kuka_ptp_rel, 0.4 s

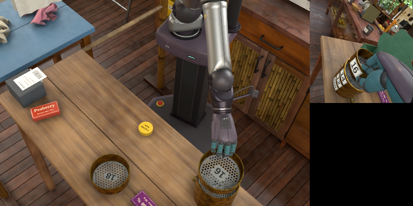R joints -44 32 -4 97 -11 5 17, 512 404 181, 11 11 -99, 80 58 16, 0, tips 16 42 123, 20 57 125, 5 50 124, -13 51 122, -28 52 109. Torso joints 720. Camera 1179 531 1212, -54 -32 -78, -53 85 1

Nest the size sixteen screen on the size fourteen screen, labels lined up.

PTP_REL {A1 -3.67, A2 0.99, A3 -3.99, A4 1.49, A5 0.66, A6 -3.90, A7 1.55}
